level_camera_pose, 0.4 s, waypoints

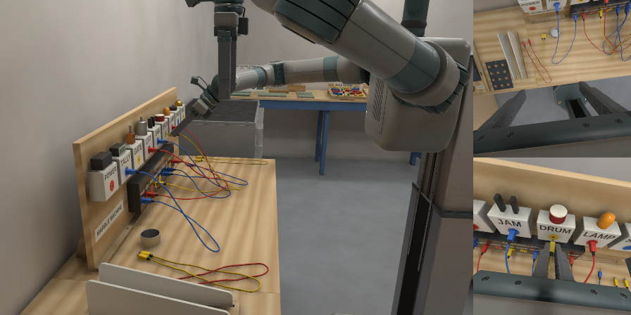R -224 360 1378, -70 71 6, 9 0 100, 12. L -18 127 891, 0 100 0, 8 0 100, 128. Base. Camera 583, 0 31 95, 100 -1 0
R444590594430571506509500600012 L495532473500600500508500600128 B500500500

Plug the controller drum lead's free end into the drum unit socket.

R438590595430571506509500600000 L496531473500600500508500600128
